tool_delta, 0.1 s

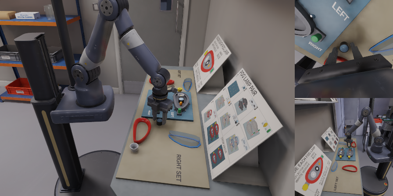R 54 593 769, 0 100 0, 79 0 -61, 44. Base. Camera 625, 0 52 85, 100 1 0

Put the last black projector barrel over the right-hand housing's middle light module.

R500500500500500500478
